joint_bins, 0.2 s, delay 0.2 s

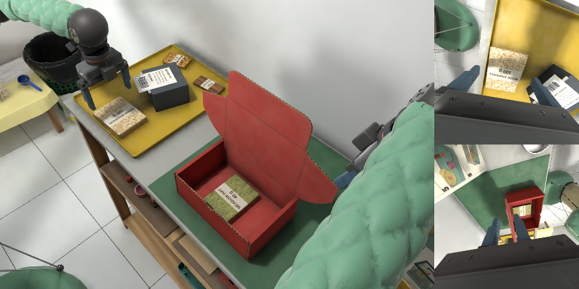R joints -35 122 41 76 134 -95 -83, 767 -593 252, -1 34 -94, -100 -4 0, 30. L joints 97 36 -79 118 102 -101 -1, 629 47 88, 0 0 -100, 100 10 0, 110. Torso joints 453. Base. Camera 374 -704 750, 42 48 -77, 75 -66 -1

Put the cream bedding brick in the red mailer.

128 128 128 128 128 128 128 70 123 130 126 130 123 132 128 255 128 128 128 128
